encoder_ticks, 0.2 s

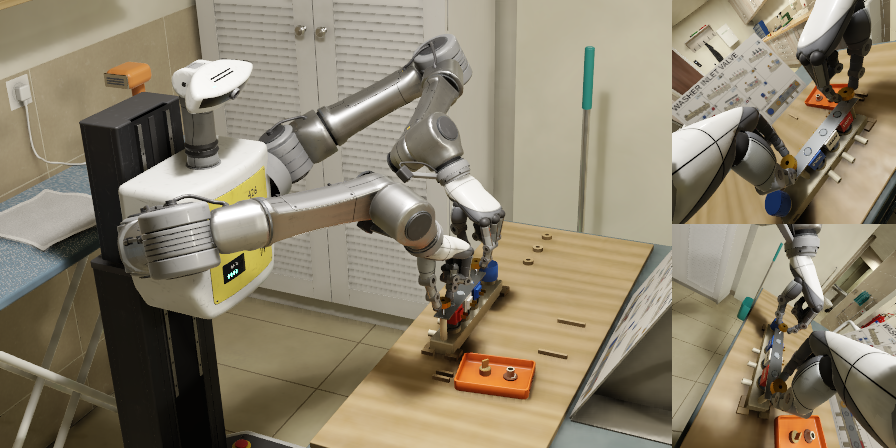R joints 108 67 -88 111 124 -46 -16, 597 -97 118, 1 4 -100, 26 97 4, 10, tips 15 32 134, 17 67 135, 7 49 68, -12 47 60. L joints 110 61 -91 127 71 -61 80, 596 58 118, 3 -2 -100, -94 34 -4, 10, tips 15 -32 134, 17 -67 135, 7 -48 68, -12 -47 60. Torso joints 534. Base. Camera 1183 -1477 954, -45 79 -42, 88 47 -6
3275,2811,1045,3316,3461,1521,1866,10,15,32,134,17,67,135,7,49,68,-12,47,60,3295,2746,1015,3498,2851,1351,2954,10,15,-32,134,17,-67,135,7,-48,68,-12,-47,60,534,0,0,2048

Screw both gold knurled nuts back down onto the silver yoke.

3282,2810,1033,3316,3465,1528,1862,0,16,42,131,18,57,132,7,48,68,-12,47,60,3293,2745,1015,3501,2847,1350,2957,0,15,-41,132,18,-59,133,7,-48,68,-12,-47,60,533,0,0,2048
